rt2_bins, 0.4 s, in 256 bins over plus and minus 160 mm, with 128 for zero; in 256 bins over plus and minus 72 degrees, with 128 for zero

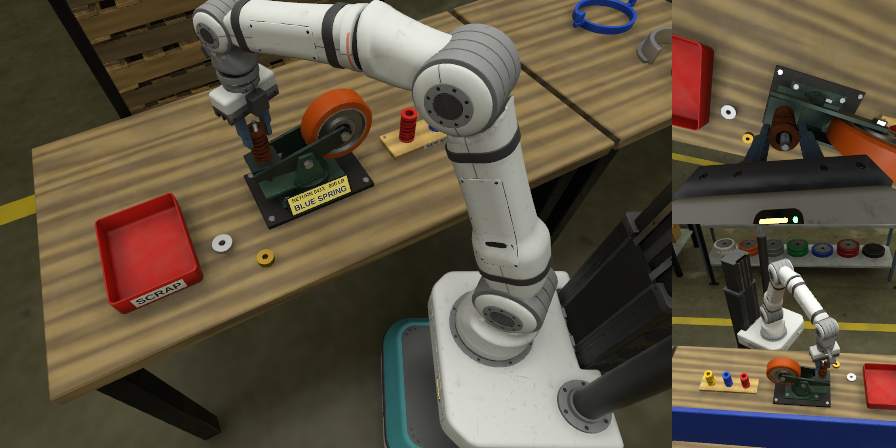R 520 -273 190, -1 0 -100, -66 -75 1, 37. Base. Camera 320 321 741, 6 -57 -82, -100 -3 -6

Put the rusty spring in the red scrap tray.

0 128 128 173 128 128 128 190 128 128 128
